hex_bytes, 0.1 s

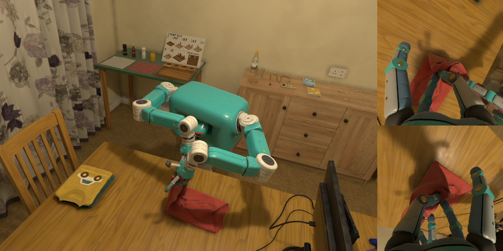R 66 867 933, 10 98 -15, 81 -17 -57, 1, tips 0 -7 123, 76 0 122, 0 8 123, -76 0 122. L 12 857 814, -36 92 12, -75 -37 55, 0, tips 0 4 125, 75 0 122, 0 -9 126, -76 0 122. Base. Camera 1056, 4 56 83, 100 -7 0

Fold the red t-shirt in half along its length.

7E47C57F58027F8834FFF80080080080080080080080080080080080081484D81B7FB7EB831FF58008008008008008008008008008008008008087F4836
